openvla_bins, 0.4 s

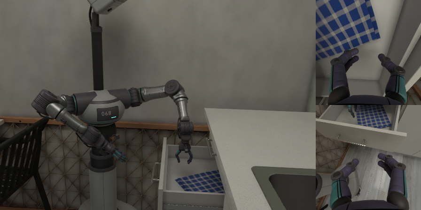R -146 221 1214, 72 57 40, 28 29 -91, 33, tips 0 -23 96, 8 22 97, -8 22 97. L 126 272 1382, -3 96 29, -100 -4 4, 34, tips 0 23 96, 8 -22 97, -8 -22 96. Camera 1382, 2 -96 -29

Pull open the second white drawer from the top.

128 128 128 128 128 128 104 128 128 128 128 128 128 128 128 128 78 144 135 128 128 128 103 128 128 128 128 128 128 128 128 128
